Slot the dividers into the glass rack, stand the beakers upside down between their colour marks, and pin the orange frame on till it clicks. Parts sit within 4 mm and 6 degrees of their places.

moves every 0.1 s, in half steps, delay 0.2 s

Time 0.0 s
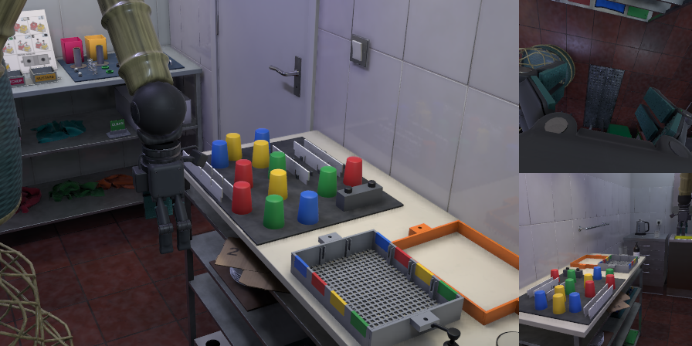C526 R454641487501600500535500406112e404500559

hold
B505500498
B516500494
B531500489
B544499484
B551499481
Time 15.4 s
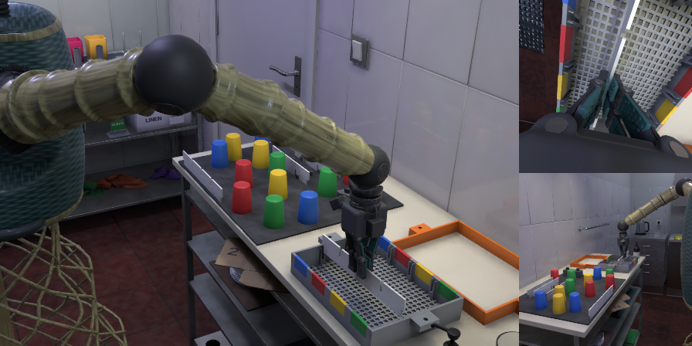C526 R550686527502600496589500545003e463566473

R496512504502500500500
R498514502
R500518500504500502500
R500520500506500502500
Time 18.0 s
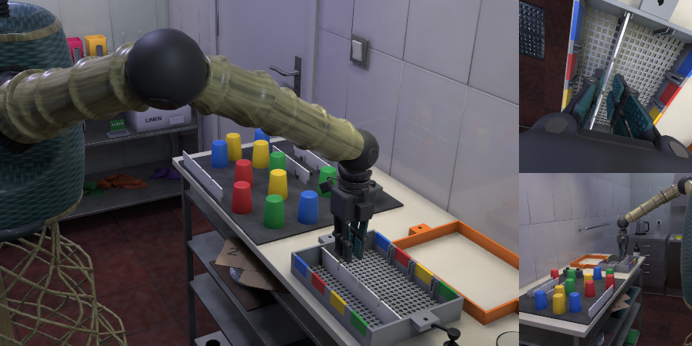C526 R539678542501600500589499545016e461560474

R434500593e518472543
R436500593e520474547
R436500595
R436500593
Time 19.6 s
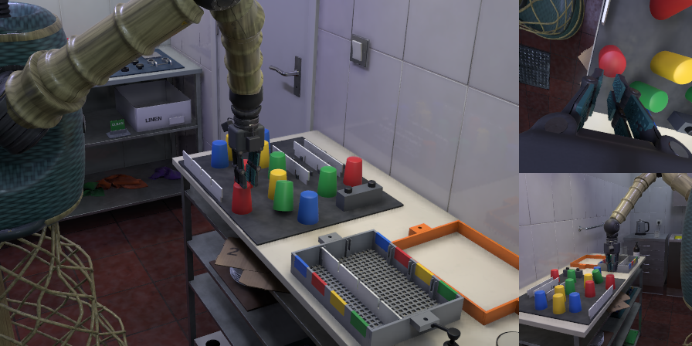C526 R485677621501600500589500545019e476537538

R436500593e498494598
R438500593e494496596
R438500591e490498595
R442502587e490502591
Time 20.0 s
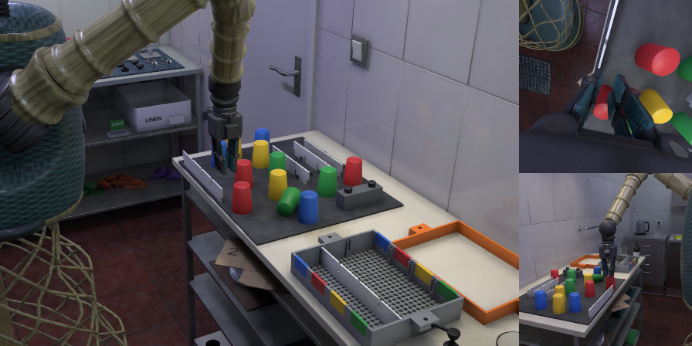C526 R471677642501600500589499545019e475535560

R445508578e490506585
R457518562e493512572
R470526543e496516556
R485526523e500514536
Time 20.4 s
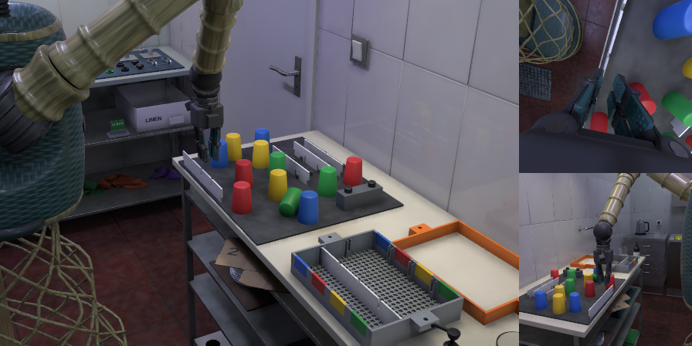C526 R457680661501600500589499545019e473536579

R494520508e501512520
R498510502
hold
hold
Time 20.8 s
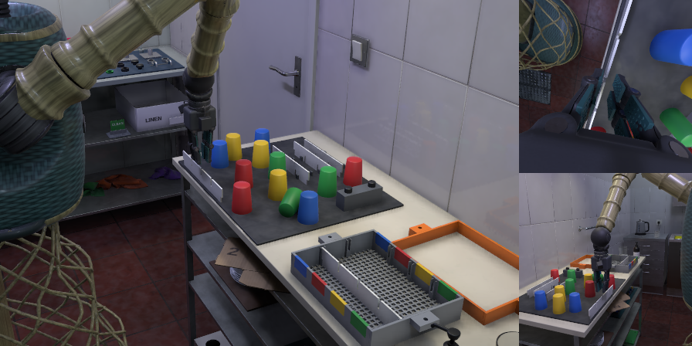C526 R455684665501600500589499545019e473539585

hold
hold
R500502498
hold
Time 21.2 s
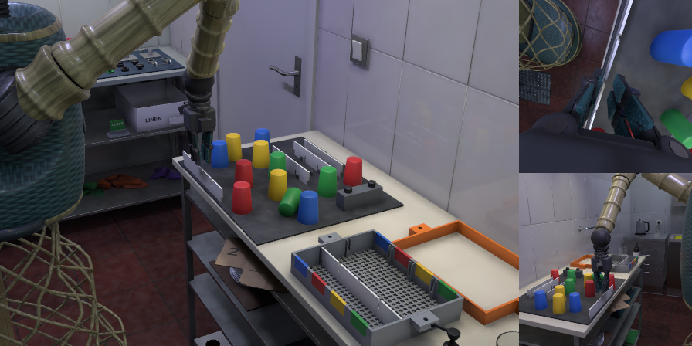C526 R455684665501600500589499545019e473539585

hold
hold
hold
hold
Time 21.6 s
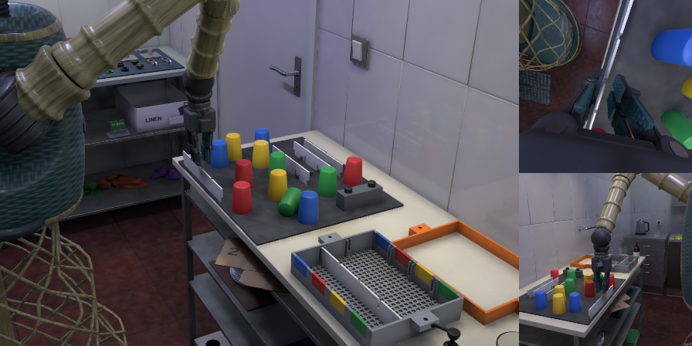C526 R455684664501600500589499545019e473539585

hold
hold
hold
hold
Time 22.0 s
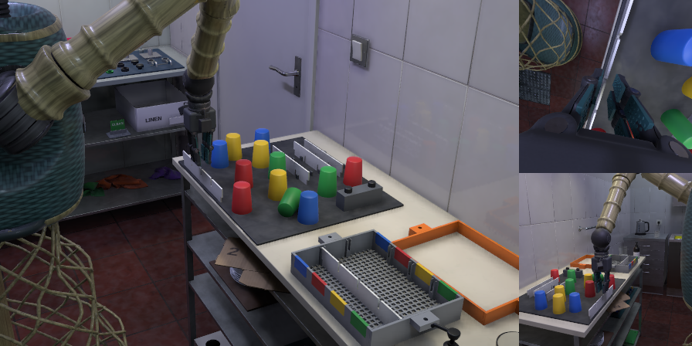C526 R455684664501600500589499545019e473539585

hold
hold
hold
hold
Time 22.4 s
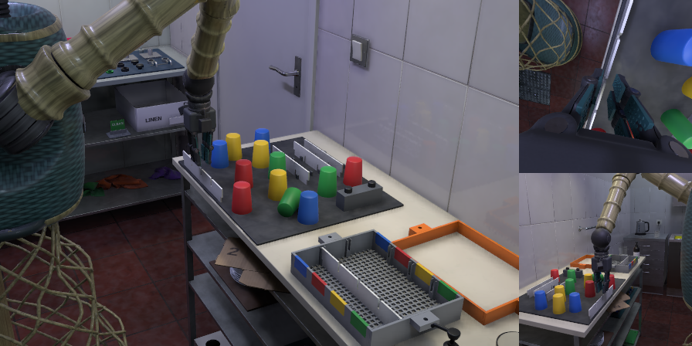C526 R455684664501600500589499545019e473539585

hold
R500516500
R500534500
R500542502
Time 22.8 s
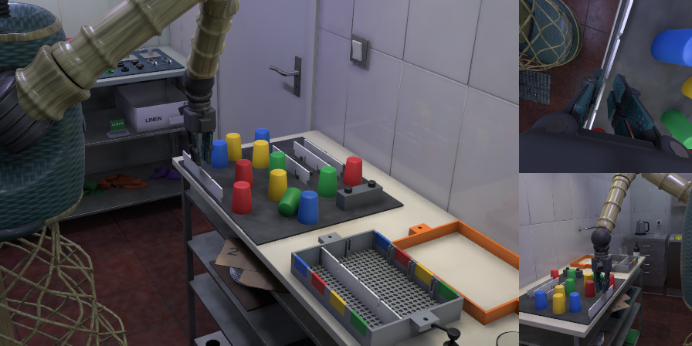C526 R455686664501600500589499545019e473539586

R498540502e505522526
R498530500e505518518
R500520500e503512512
R500510500e500506508
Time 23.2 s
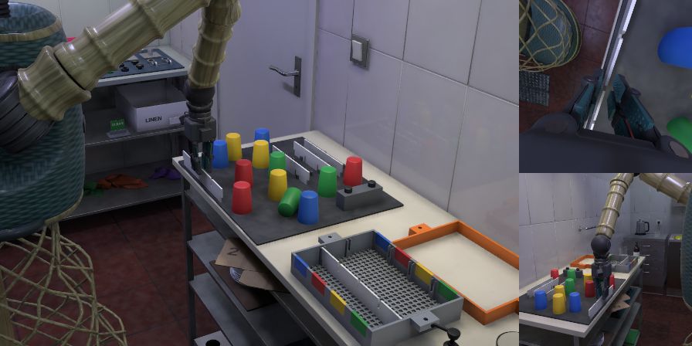C526 R455694665501600500589499545019e474544591

Re500500504
hold
R500498500500500500481
hold
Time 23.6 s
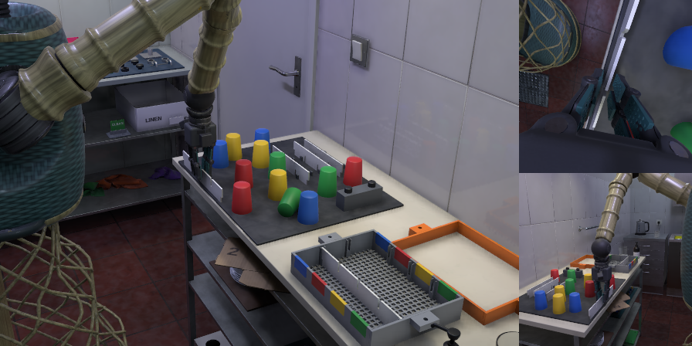C526 R455695665501600500589499545019e474545592

R500500500
hold
R500496500
R500478500
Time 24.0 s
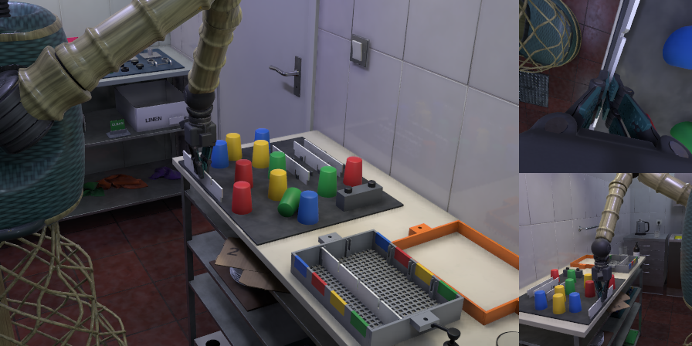C526 R455695665501600500589499545003e474545592

R500456498
R504432494e492468454
R509416488e493462434
R527414471498500500500e496464416
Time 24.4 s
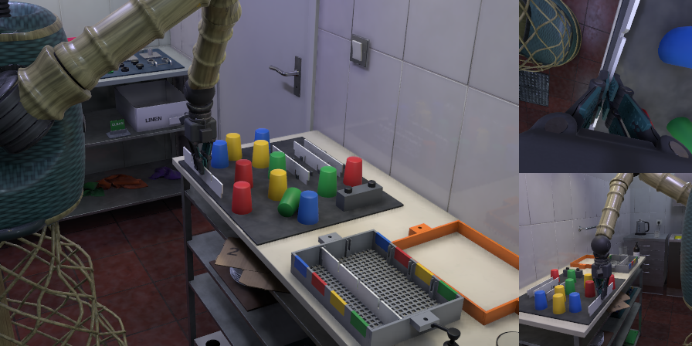C526 R455689664501600500589499545003e473539586

R544422450e500470402
R557448434e508484396
R569472423e510496399
R573492417e510504405
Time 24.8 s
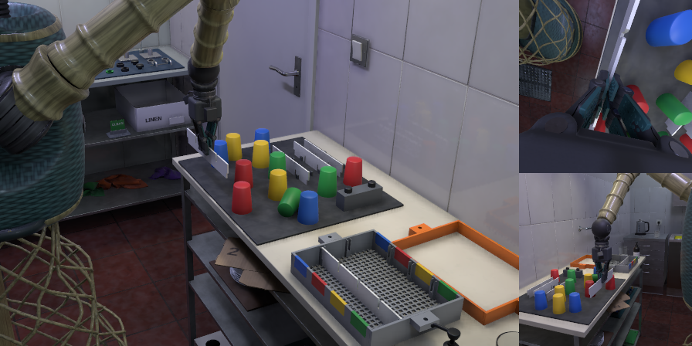C526 R464670654501600500589499545003e473533565

R573498417498500498500e508508410
R573500417e506512412
R573500417e502514414
R573500417e498514416
